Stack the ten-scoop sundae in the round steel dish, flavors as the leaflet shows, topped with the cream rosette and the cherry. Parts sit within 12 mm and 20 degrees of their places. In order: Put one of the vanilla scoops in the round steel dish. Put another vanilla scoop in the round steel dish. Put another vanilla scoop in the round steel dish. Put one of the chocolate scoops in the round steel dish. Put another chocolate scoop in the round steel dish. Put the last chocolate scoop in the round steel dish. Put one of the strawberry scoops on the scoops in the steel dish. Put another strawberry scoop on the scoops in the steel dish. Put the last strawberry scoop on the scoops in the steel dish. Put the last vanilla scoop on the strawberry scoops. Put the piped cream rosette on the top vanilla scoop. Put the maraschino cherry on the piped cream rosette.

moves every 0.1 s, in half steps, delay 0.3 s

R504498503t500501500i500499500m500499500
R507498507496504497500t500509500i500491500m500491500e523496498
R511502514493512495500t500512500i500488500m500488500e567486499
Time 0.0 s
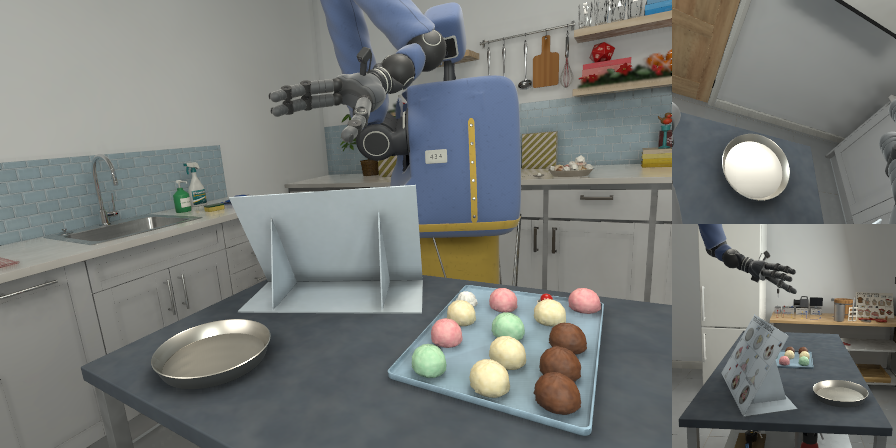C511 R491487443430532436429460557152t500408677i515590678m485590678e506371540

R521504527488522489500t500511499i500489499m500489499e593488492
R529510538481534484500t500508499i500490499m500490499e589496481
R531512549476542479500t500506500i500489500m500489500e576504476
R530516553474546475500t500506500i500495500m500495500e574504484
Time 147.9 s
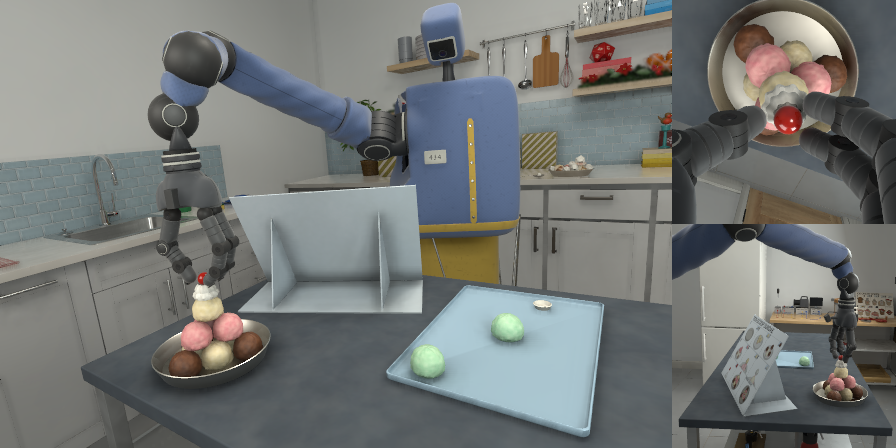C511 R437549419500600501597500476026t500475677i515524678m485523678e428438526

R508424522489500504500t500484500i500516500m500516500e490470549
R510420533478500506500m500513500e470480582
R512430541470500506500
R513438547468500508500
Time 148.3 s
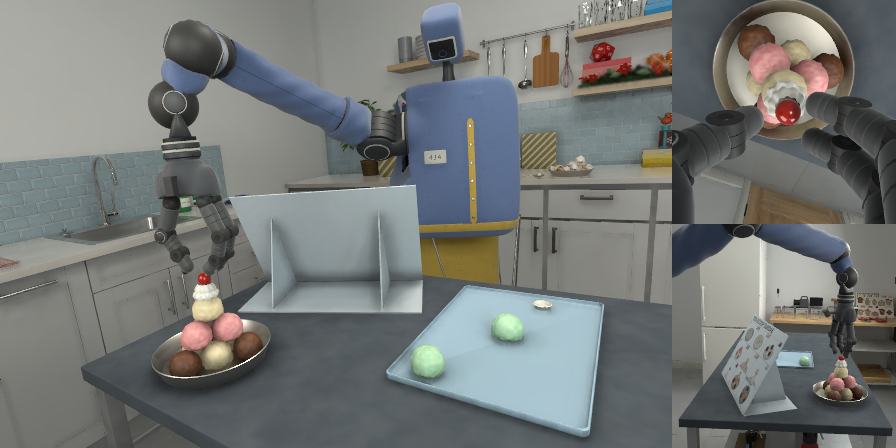C511 R437543420499600499597500476035t500470677i515528678m485528678e428435529

R515448548470500506500i500501500
R517462540476500506500
R514472531485500503500
R509484518493500503500
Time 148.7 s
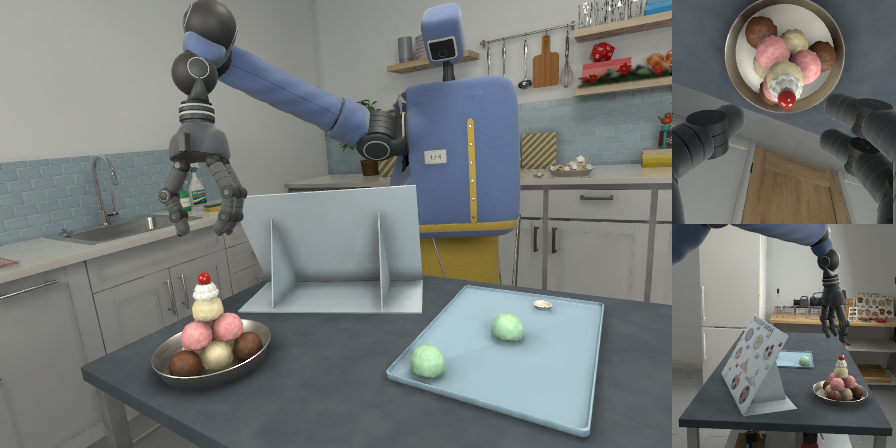C511 R439528428494598479597500476059t500458677i515540678m485540678e419432551

hold
R502498502500500500500
hold
R504496503
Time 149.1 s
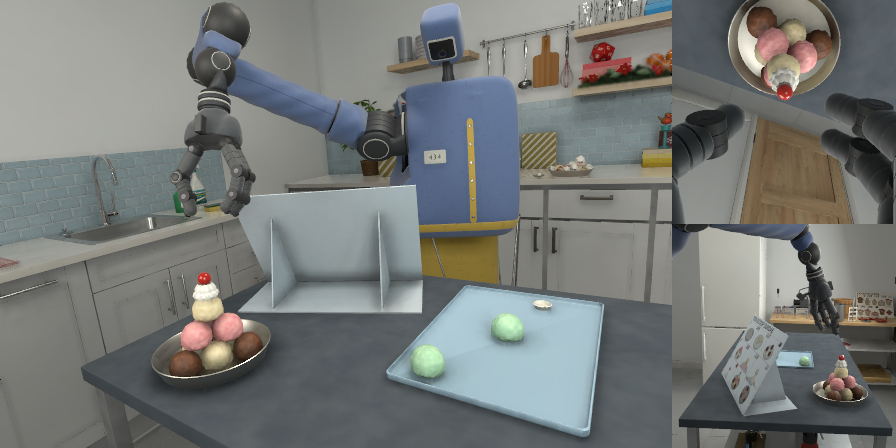C511 R441522434491594467597500476060t500458677i515540678m485540678e413436564

hold
hold
hold
hold
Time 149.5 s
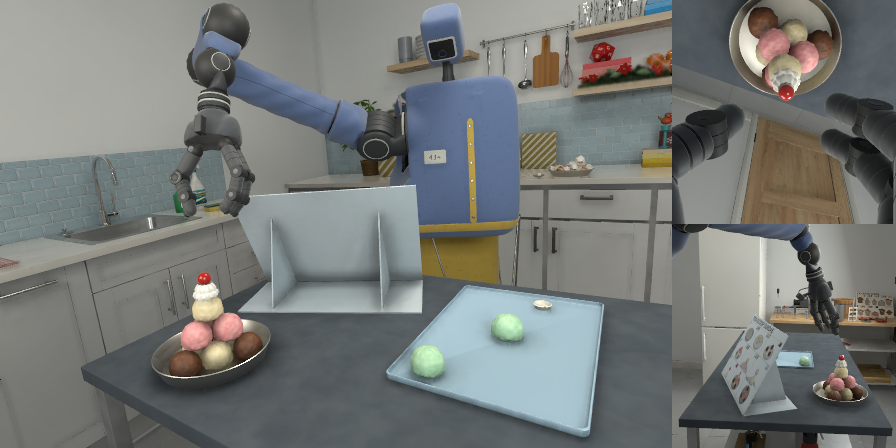C511 R441522434491594467597500476060t500458677i515540678m485540678e413436565

hold
hold
hold
hold
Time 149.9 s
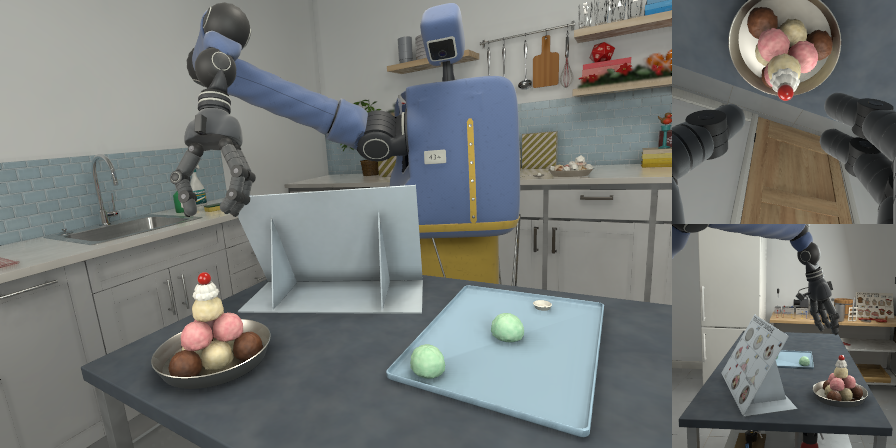C511 R441522434491594467597500476060t500458677i515540678m485540678e413436565

hold
hold
hold
hold
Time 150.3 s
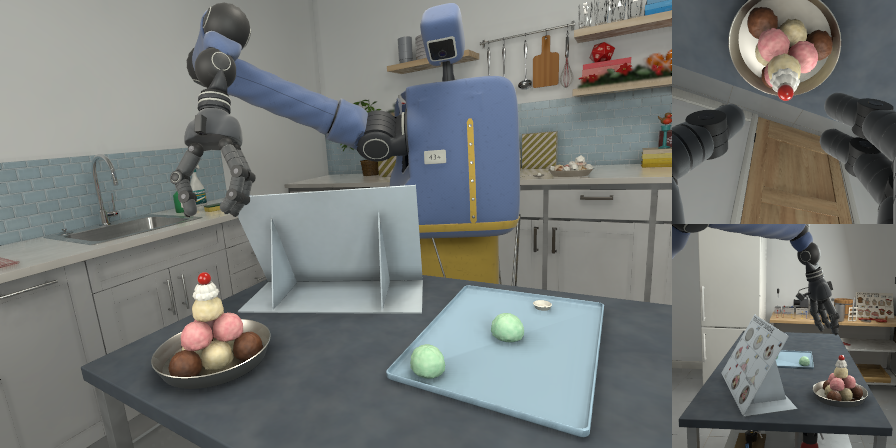C511 R441522434491594467597500476060t500458677i515540678m485540678e413436564

done
